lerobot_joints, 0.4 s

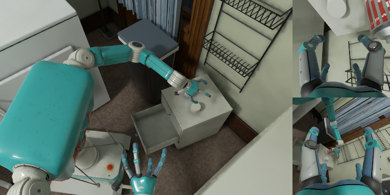R joints 50 40 -1 114 121 -71 36, 436 -118 703, -13 99 -7, 95 14 29, 126, tips 0 -73 123, 72 0 123, 0 72 123, -72 0 123. L joints 58 53 -41 93 27 -70 14, 680 338 423, 68 17 -71, -64 60 -47, 103, tips 0 58 123, 58 0 123, 0 -58 123, -58 0 123. Torso joints 140. Camera 500 -302 1369, -11 52 -85, 99 13 -5
{"right_j1.pos": 50.0, "right_j2.pos": 40.3, "right_j3.pos": -0.8, "right_j4.pos": 114.5, "right_j5.pos": 120.6, "right_j6.pos": -71.1, "right_j7.pos": 36.2, "right_grip.pos": 100, "right_thumb_x.pos": 0.0, "right_thumb_y.pos": -72.5, "right_thumb_z.pos": 123.2, "right_index_x.pos": 72.4, "right_index_y.pos": 0.0, "right_index_z.pos": 123.3, "right_middle_x.pos": 0.0, "right_middle_y.pos": 72.4, "right_middle_z.pos": 123.3, "right_ring_x.pos": -72.4, "right_ring_y.pos": 0.0, "right_ring_z.pos": 123.3, "left_j1.pos": 57.7, "left_j2.pos": 53.2, "left_j3.pos": -41.4, "left_j4.pos": 92.9, "left_j5.pos": 27.1, "left_j6.pos": -69.6, "left_j7.pos": 14.2, "left_grip.pos": 82, "left_thumb_x.pos": 0.0, "left_thumb_y.pos": 58.5, "left_thumb_z.pos": 123.3, "left_index_x.pos": 57.9, "left_index_y.pos": 0.0, "left_index_z.pos": 123.2, "left_middle_x.pos": 0.0, "left_middle_y.pos": -57.9, "left_middle_z.pos": 123.2, "left_ring_x.pos": -57.9, "left_ring_y.pos": 0.0, "left_ring_z.pos": 123.2, "t1.pos": 139.7}

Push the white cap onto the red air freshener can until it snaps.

{"right_j1.pos": 50.0, "right_j2.pos": 40.3, "right_j3.pos": -0.8, "right_j4.pos": 114.5, "right_j5.pos": 120.6, "right_j6.pos": -71.1, "right_j7.pos": 36.1, "right_grip.pos": 100, "right_thumb_x.pos": 0.0, "right_thumb_y.pos": -72.5, "right_thumb_z.pos": 123.2, "right_index_x.pos": 72.3, "right_index_y.pos": 0.0, "right_index_z.pos": 123.3, "right_middle_x.pos": 0.0, "right_middle_y.pos": 72.3, "right_middle_z.pos": 123.3, "right_ring_x.pos": -72.3, "right_ring_y.pos": 0.0, "right_ring_z.pos": 123.3, "left_j1.pos": 58.1, "left_j2.pos": 47.1, "left_j3.pos": -42.2, "left_j4.pos": 80.5, "left_j5.pos": 35.7, "left_j6.pos": -70.9, "left_j7.pos": 10.8, "left_grip.pos": 70, "left_thumb_x.pos": 0.0, "left_thumb_y.pos": 53.6, "left_thumb_z.pos": 123.3, "left_index_x.pos": 50.4, "left_index_y.pos": 0.0, "left_index_z.pos": 123.2, "left_middle_x.pos": 0.0, "left_middle_y.pos": -50.4, "left_middle_z.pos": 123.2, "left_ring_x.pos": -50.4, "left_ring_y.pos": 0.0, "left_ring_z.pos": 123.2, "t1.pos": 139.7}
